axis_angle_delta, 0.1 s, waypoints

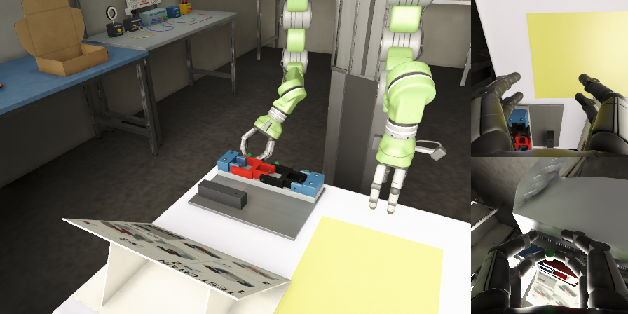R 410 -87 38, 61 -16 -78, -31 85 -42, 36, tips 18 -26 147, 18 26 147, -18 13 143, -18 -13 143. L 441 418 176, 0 0 -100, 94 35 0, 92, tips 18 54 147, 18 -54 146, -18 -54 146, -18 54 147. Base. Camera 1131 742 701, -53 -67 -52, -77 64 -4

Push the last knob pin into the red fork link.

right position: 0.7 0.3 0.0; rotation: -0.36 0.67 -0.65 1.0; gripper: 3.6; thumb: 0.0 -0.1 0.0; index: 0.0 0.1 0.0; middle: 0.0 -1.5 -0.7; ring: 0.0 1.5 -0.7
left position: 0.0 0.0 0.0; rotation: 0.06 -0.15 -0.99 0.4; gripper: 9.2; thumb: 0.0 0.0 0.0; index: 0.0 -0.1 0.1; middle: 0.0 -0.1 0.1; ring: 0.0 0.0 0.0
base: 0.0 0.0 0.0
